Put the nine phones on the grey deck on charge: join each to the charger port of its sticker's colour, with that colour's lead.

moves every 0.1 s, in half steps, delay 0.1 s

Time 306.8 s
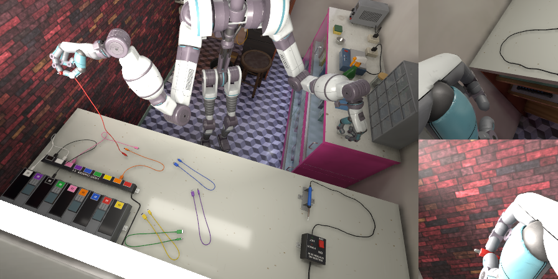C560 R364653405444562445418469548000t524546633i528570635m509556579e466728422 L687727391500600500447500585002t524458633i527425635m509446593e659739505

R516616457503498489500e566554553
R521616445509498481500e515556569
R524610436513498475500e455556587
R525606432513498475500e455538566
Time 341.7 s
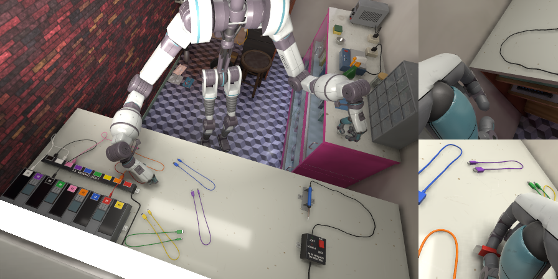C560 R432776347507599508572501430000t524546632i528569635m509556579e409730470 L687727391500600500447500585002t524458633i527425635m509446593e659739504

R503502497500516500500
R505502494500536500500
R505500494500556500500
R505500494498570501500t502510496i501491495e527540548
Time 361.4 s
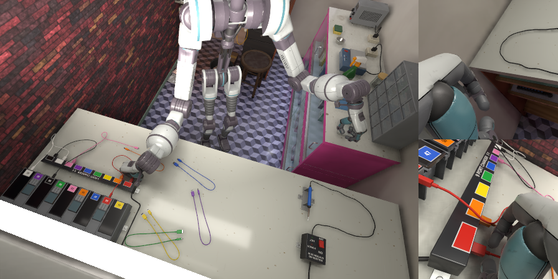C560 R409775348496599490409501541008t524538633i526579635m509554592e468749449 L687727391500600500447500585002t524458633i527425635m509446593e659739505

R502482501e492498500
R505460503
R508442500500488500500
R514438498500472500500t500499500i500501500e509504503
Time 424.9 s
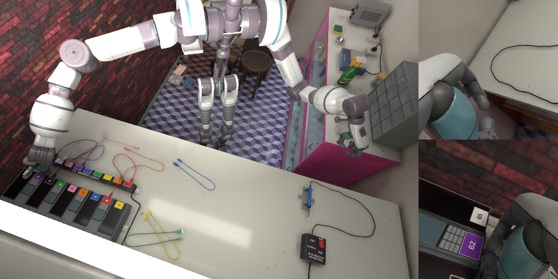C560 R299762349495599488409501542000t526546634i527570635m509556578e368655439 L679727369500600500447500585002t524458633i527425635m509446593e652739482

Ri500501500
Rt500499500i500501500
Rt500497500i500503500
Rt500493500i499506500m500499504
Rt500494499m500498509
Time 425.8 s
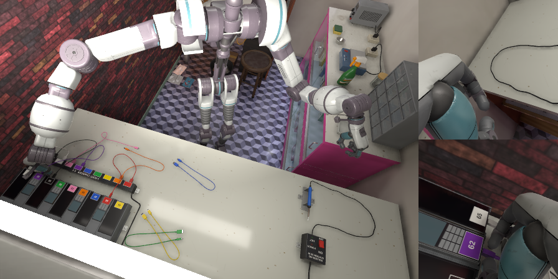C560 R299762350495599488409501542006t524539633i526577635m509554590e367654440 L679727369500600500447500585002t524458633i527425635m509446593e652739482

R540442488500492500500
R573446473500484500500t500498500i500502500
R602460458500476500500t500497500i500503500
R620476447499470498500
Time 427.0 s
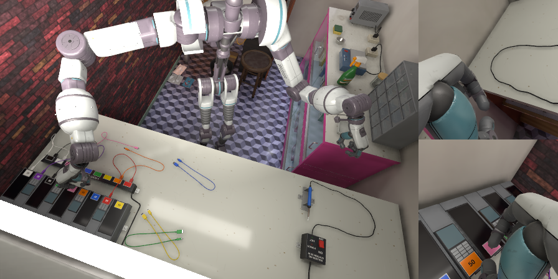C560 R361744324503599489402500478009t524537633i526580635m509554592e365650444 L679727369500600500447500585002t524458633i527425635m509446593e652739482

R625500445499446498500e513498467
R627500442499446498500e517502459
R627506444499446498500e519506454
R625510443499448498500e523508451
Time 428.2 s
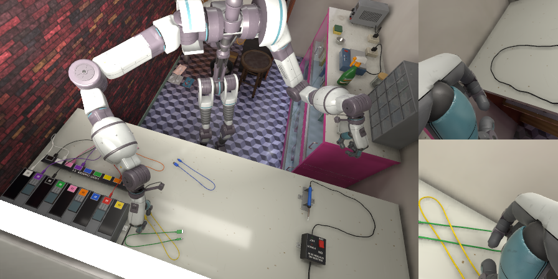C560 R442756290510599499476501403009t524537633i526580635m509554592e386657408 L679727369500600500447500585002t524458633i527425635m509446593e652739482

R583540464498482499500e555524448
R567538471498486501500
R546532480500492500500
R531526486499496498500
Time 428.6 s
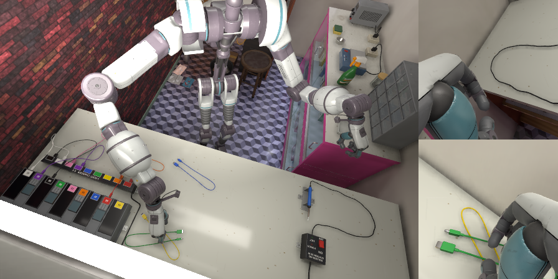C560 R460765282510599500491501400009t524537633i526580635m509554592e398662396 L679727369500600500447500585002t524458633i527425635m509446593e652739482

R515516493
hold
hold
hold
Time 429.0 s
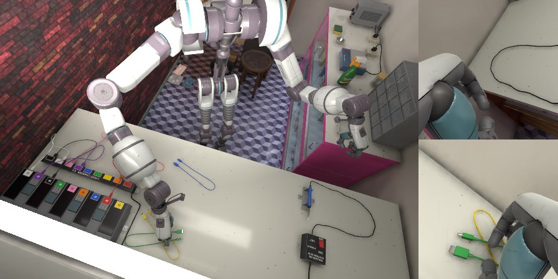C560 R465768280511599500493501400009t524537633i526580635m509554592e402664394 L679727369500600500447500585002t524458633i527425635m509446593e652739482

R512506498498498501500
R524512497498496501500
R532518496498496501500
R530522497498496501500
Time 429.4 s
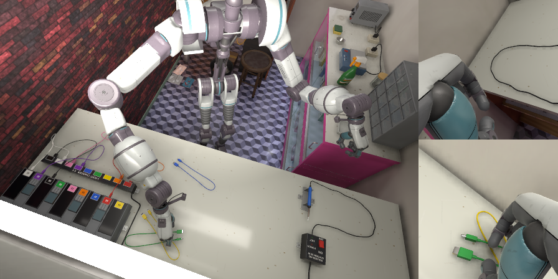C560 R467769280511599499495500400009t524537633i526580635m509554592e403665393 L679727369500600500447500585002t524458633i527425635m509446593e652739482

R524526497
R514524498
R506518500e510504493
R502514501
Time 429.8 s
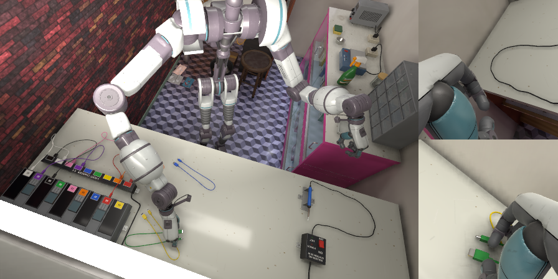C560 R472774279510599499497499400009t524537633i526580635m509554592e407668391 L679727369500600500447500585002t524458633i527425635m509446593e652739482

R500508506
R498508515
R497508518i499501501
R498510515
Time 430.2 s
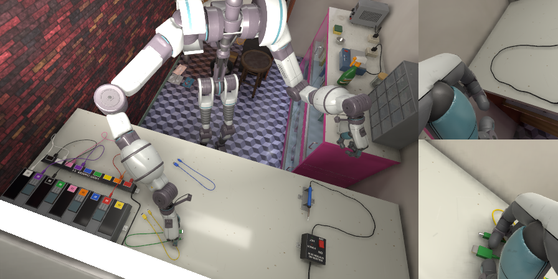C560 R473776280510599498496499400009t524537633i527579635m509554592e407668391 L679727369500600500447500585002t524458633i527425635m509446593e652739482

R500512506
R498516501
R498516501i500499500
hold
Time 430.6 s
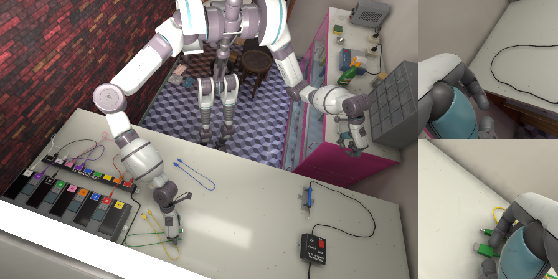C560 R473776282511599497497498400010t524537633i526580635m509554592e406669392 L679727369500600500447500585002t524458633i527425635m509446593e652739482

hold
hold
Rt500501500i500499501
Rt500499500i500501500
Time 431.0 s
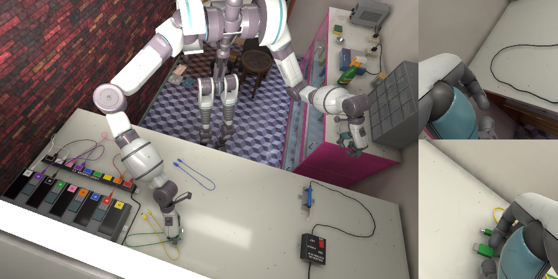C560 R473776282511599497497497400009t524537633i526580635m509554592e406669392 L679727369500600500447500585002t524458633i527425635m509446593e652739482

Rt500503499i500498499m500500499
Rt501507497i501494498m500500497
Rt501511496i502490497m500499496
Ri502490497m500500496
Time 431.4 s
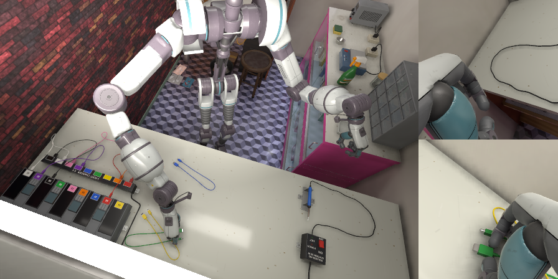C560 R473776281511599497496497400004t525541631i526578633m509554590e406669392 L679727369500600500447500585002t524458633i527425635m509446593e652739482

Rt500506498i501492498m500500496
Rt501507497m500500496
Rt501508497i501493498m500500496
Rt501507498i501494499m500500496
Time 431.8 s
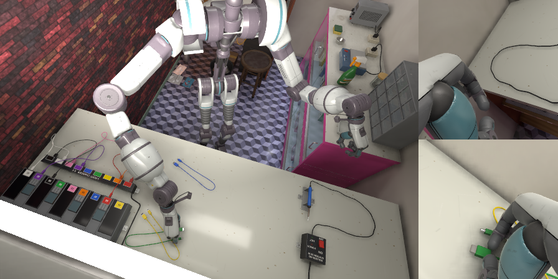C560 R473776282511599497496497400000t525543632i527574633m509554585e406669392 L679727369500600500447500585002t524458633i527425635m509446593e652739482

Rt500504498i500496499m500500496
Rt500502499i500498500m500500497
Rt500501500i500499500m500501497
Ri500500501m500502499
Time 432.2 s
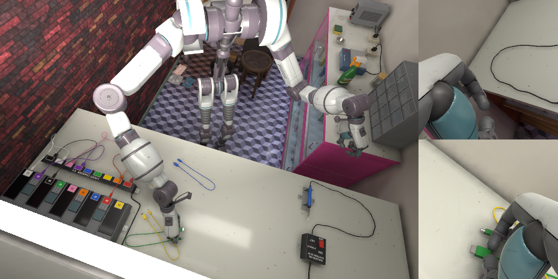C560 R473776282511599497496498400000t524543632i527574634m509554581e406669392 L679727369500600500447500585002t524458633i527425635m509446593e652739482

Rt500500501i500501501m500501501
Rt500499500m500500504
Ri499502501m500499505
R498510501m500499505
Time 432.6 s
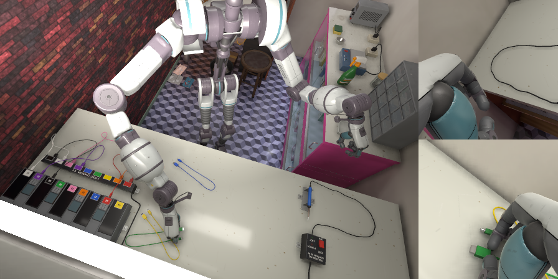C560 R473776282511599497496498400001t524542632i527574634m509555582e406669392 L679727369500600500447500585002t524458633i527425635m509446593e652739482

Rt501502500i500500501m500500504
Rt500502500
R500508500t500502500i500499501
R500506500t500503499i500498500
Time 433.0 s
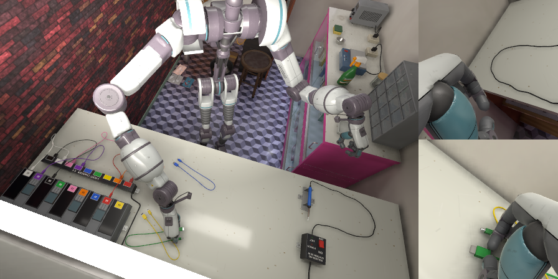C560 R473776282511599497497498400001t525542632i527574634m509554587e406669392 L679727369500600500447500585002t524458633i527425635m509446593e652739482

R498502501
R498496501
R500478500
R500458500t500504499i500497499
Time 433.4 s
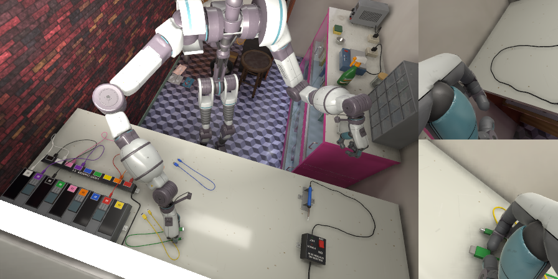C560 R473775282511599498497499400001t524543632i527574635m509555587e405669392 L679727369500600500447500585002t524458633i527425635m509446593e652739482

R499462502m500500499
Rt501504499i501495498m500500498
Rt501504499m500500496
Rm500500496
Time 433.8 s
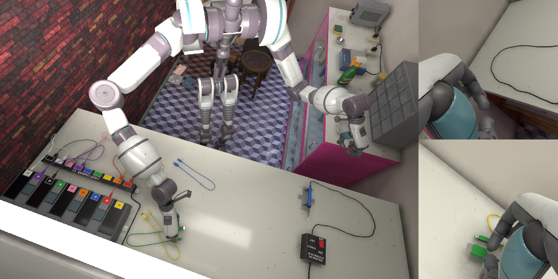C560 R472769282510599499497499400000t524544633i527573635m509555586e403666393 L679727369500600500447500585002t524458633i527425635m509446593e652739482

Rt500504498m500500496
R500502500t500504499i500497500m500500497
Rt499499502i499501503m500500511
R500508500t499501503i500498503
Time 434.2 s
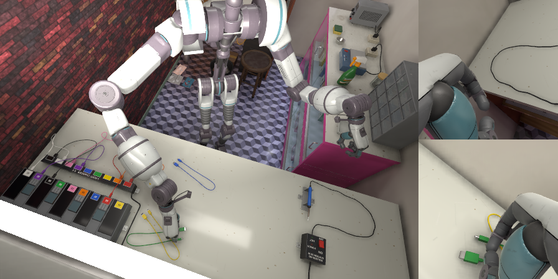C560 R472769282511599499497499400000t525549631i528568633m509555581e404666393 L679727369500600500447500585002t524458633i527425635m509446593e652739482

R500526500502500499500t499502502i500497502e510504493
R500534500t499500500i500499500
Rt501506497i501494497m500500498
R500506500m500499496
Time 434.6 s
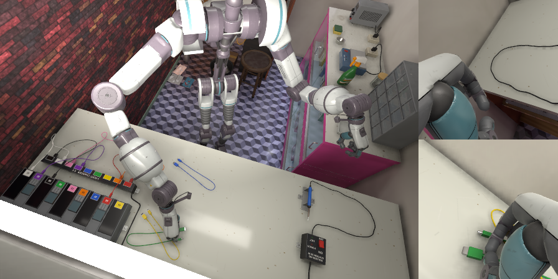C560 R473774282511599500497500400000t524549633i527567636m509555593e405667392 L679727369500600500447500585002t524458633i527425635m509446593e652739482

Rt502509496i502491495
Rt501504498i501496498m500500496
Rt500502499i500498499m500500496
Rt500501499i500499499m500500496
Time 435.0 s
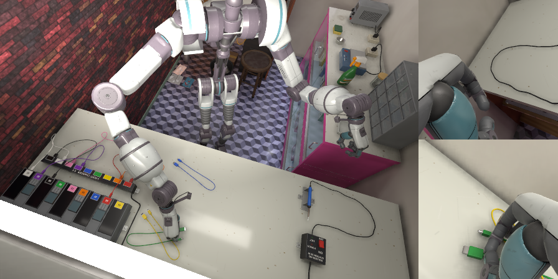C560 R472774282511599499497500400000t524550633i528566635m509554588e405667391 L679727369500600500447500585002t524458633i527425635m509446593e652739482

Rm500500497 L500500500
R500504500t500501499m500501498 L500500500
R500514500502500499500m500501500
R500524500i500499499
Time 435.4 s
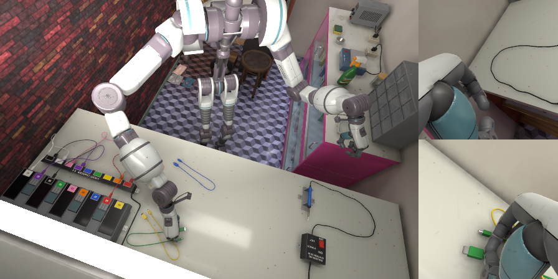C560 R473774282511599500497500400000t524550633i528566635m509555584e405667391 L679727369500600500447500585002t524458633i527425635m509446593e652739482

R498522501t500499500i500501500m500500502
R499518502501500502500t500493501i499509502m500499505
Rt500488501i498515503m499500507
Rt501488500i498515503m499500506
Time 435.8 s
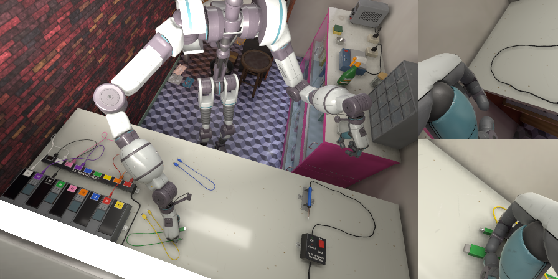C560 R472777282511599500496501400000t524543633i527572634m509554589e407669391 L679727369500600500447500585002t524458633i527425635m509446593e652739482

Rt500492501i498510501
Rt500495501i498507501
Rt500497501i499506501
Rt500497501i499504502
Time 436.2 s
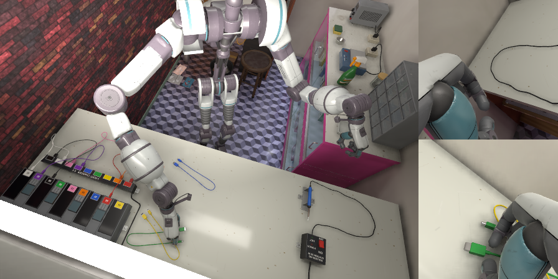C560 R472777282510599500496500400010t524537632i526581634m508554592e407669391 L679727369500600500447500585002t524458633i527425635m509446593e652739482

R498494501t500499501i499502501
R496478499t501504499i501496499m500500498
R487464498t501510496i502491496m501500496
R476460497t501511496i502489496
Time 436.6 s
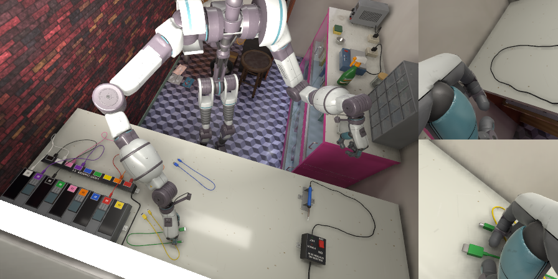C560 R472774282510599500497500400008t524538632i526580634m508554591e406668391 L679727369500600500447500585002t524458633i527425635m509446593e652739482

R475468499t499496502i499502502m500500503
R480478498t499493503e489482505
R487490498
hold
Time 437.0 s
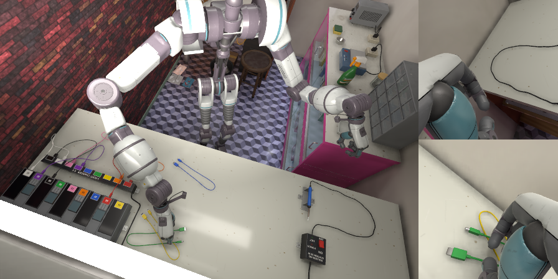C560 R467768281510599500496500400008t524538633i526579635m508554593e402664393 L679727369500600500447500585002t524458633i527425635m509446593e652739482

hold
R500500500
hold
hold
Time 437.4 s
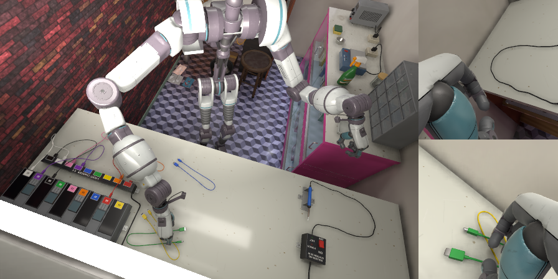C560 R466768281510599500496501400009t524537633i526579635m508554593e402663394 L679727369500600500447500585002t524458633i527425635m509446593e652739482

R513510500500496500500
R527518500500494500500
R538528501498490499500
R537530499498488499500
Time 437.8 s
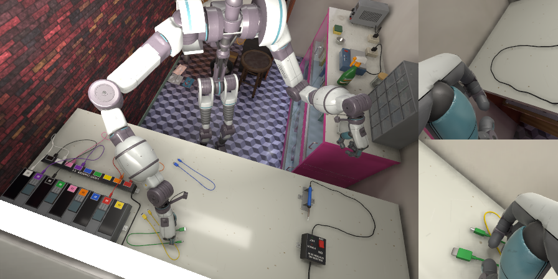C560 R470770281510599500500500400009t524537633i526579635m508554593e403665393 L679727369500600500447500585002t524458633i527425635m509446593e652739482

R527532500
R516530499
R509524501
R504518501500498500500
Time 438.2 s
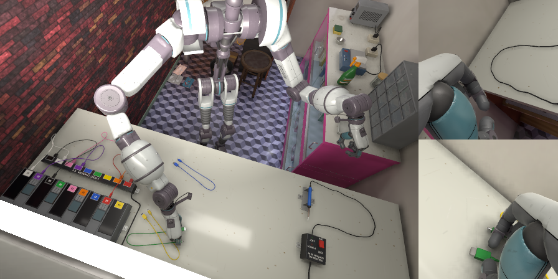C560 R476777281511599500504500400009t524537633i526579635m508554593e407669390 L679727369500600500447500585002t524458633i527425635m509446593e652739482

R500510500
R499510502500500500500
Rt500499501e501498498
hold
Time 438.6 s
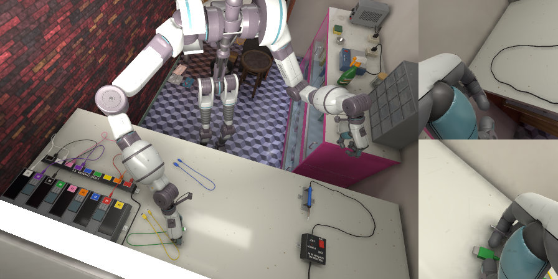C560 R476777281511599499505499400009t524538632i526580635m508554593e408670390 L679727369500600500447500585002t524458633i527425635m509446593e652739482

hold
Rt500501501i500499501
Rt500504501i500496501
hold
Ri500496501
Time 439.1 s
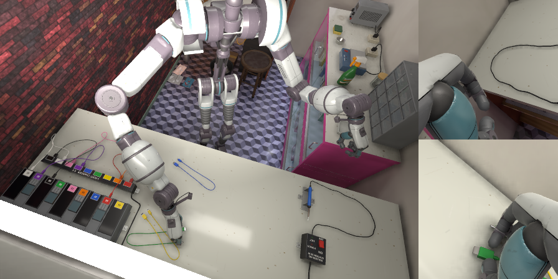C560 R476777281511599499505499400007t524538633i526578635m508554593e408669390 L679727369500600500447500585002t524458633i527425635m509446593e652739482

Rt500502501i500496501
Ri500495500
Rt500498500i500499500
Rt501502498i501497498m500500498
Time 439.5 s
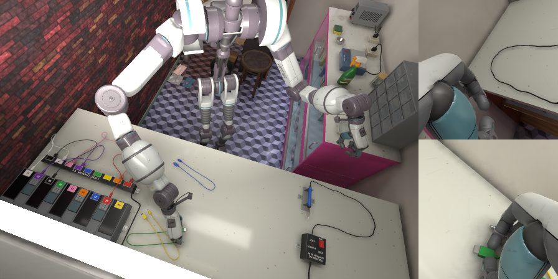C560 R476777281511599499505499400003t524541633i527574635m508554593e408669390 L679727369500600500447500585002t524458633i527425635m509446593e652739482

R498510501t501507496i501493496m500499496
Rt502510496i502491496
Rt501509497m500500496
R499506502t501510497i501490497m500500496
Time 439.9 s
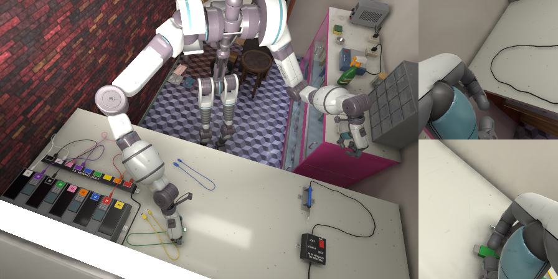C560 R476777281511599499505499400001t524542631i527573634m508554590e408669390 L679727369500600500447500585002t524458633i527425635m509446593e652739482

R499502502i501490496m500500496
R498498501i502489496m500500496
R498490501t501510496i502489495m500500496
R498470501
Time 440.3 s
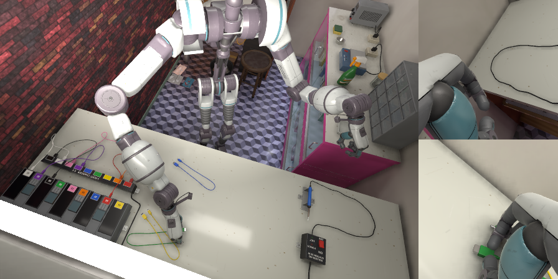C560 R476777281511599500505499400001t524542632i527573635m508554585e408669390 L679727369500600500447500585002t524458633i527425635m509446593e652739482

R500456500m500500496
R502468501
R501492502
Rm500502499
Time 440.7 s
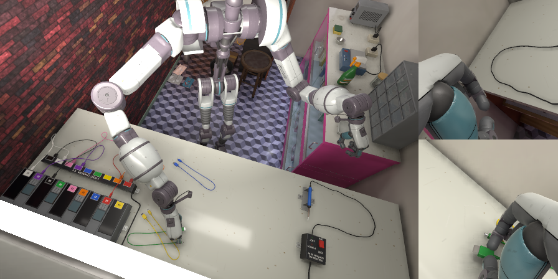C560 R476770281511599499505499400001t524542633i527573635m509554580e406666391 L679726369500600500447500585002t524458633i527425635m509446593e652739482

hold
hold
hold
R499500502
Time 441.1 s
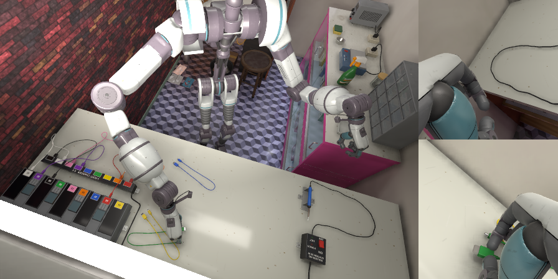C560 R476770281511599500505499400002t524542633i527573635m508556579e406666391 L679727369500600500447500585002t524458633i527425635m509446593e652739482

hold
hold
hold
R517500516
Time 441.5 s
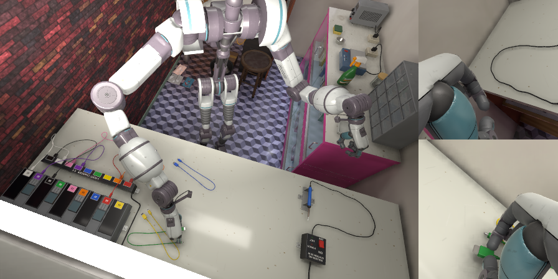C560 R476770281511599500505499400002t524542633i527573635m508556579e405665391 L679727369500600500447500585002t524458633i527425635m509446593e652739482

R536498537
R554496559e490498507
R561494576e486498510
R564488585e484500515
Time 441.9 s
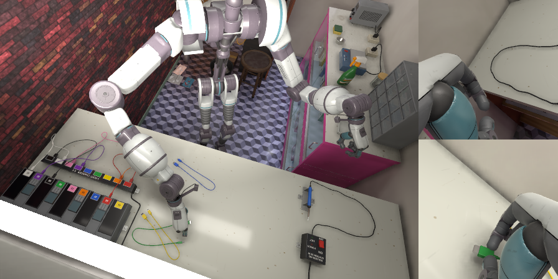C560 R484769290511599500505499400002t524542633i527573635m508556579e404666392 L679727369500600500447500585002t524458633i527425635m509446593e652739482

R557486591e481502518
R550482596500502500500e479500519
R544482602502506499500e479502519
R532478603502512499500e477502520
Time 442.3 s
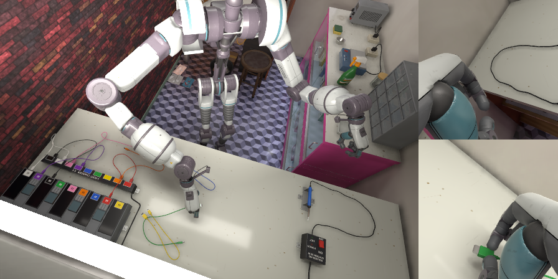C560 R496766311511599499503498400002t524542633i527573635m508556579e400666396 L679727369500600500447500585002t524458633i527425635m509446593e652739482

R518476605502520499500e477502522
R494478604500526500500e471502530
R469472597500530500500e464498538
R440478585502534501500e459492544
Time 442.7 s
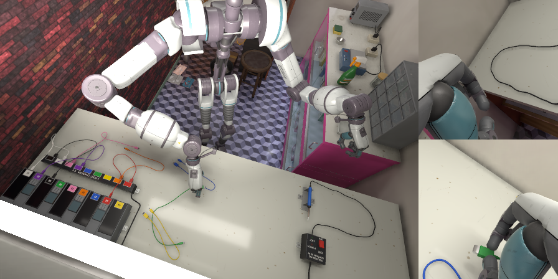C560 R496759335511599496484497401002t524542633i527573635m508556579e392666404 L679726369500600500447500585002t524458633i527425635m509446593e652739482

R419482571502538501500
R406482554500542500500
R399486546501544502500
R395490540502546501500
